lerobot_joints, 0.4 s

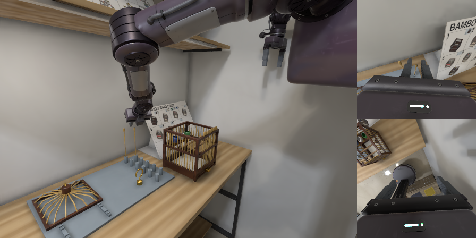R joints -17 139 23 111 -68 41 138, 440 -313 528, 0 0 -100, 0 -100 0, 110. L joints 64 45 -94 68 -13 -20 98, 718 302 220, 75 -2 -66, -2 -100 1, 24. Torso joints 945. Base. Camera -112 544 487, 83 -50 -27, -51 -86 4
{"right_j1.pos": -16.9, "right_j2.pos": 138.7, "right_j3.pos": 23.3, "right_j4.pos": 111.4, "right_j5.pos": -68.0, "right_j6.pos": 41.4, "right_j7.pos": 137.6, "right_grip.pos": 100, "left_j1.pos": 63.9, "left_j2.pos": 45.0, "left_j3.pos": -94.1, "left_j4.pos": 67.7, "left_j5.pos": -13.1, "left_j6.pos": -20.4, "left_j7.pos": 97.5, "left_grip.pos": 22, "t1.pos": 945.0, "forward.pos": 0.0, "left.pos": 0.0, "turn_left.pos": 0.0}

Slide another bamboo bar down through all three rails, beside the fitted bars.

{"right_j1.pos": -16.9, "right_j2.pos": 138.6, "right_j3.pos": 23.3, "right_j4.pos": 111.5, "right_j5.pos": -68.0, "right_j6.pos": 41.4, "right_j7.pos": 137.7, "right_grip.pos": 100, "left_j1.pos": 62.3, "left_j2.pos": 42.9, "left_j3.pos": -94.1, "left_j4.pos": 63.8, "left_j5.pos": -11.8, "left_j6.pos": -18.4, "left_j7.pos": 96.6, "left_grip.pos": 22, "t1.pos": 945.0, "forward.pos": 0.0, "left.pos": 0.1, "turn_left.pos": 0.0}
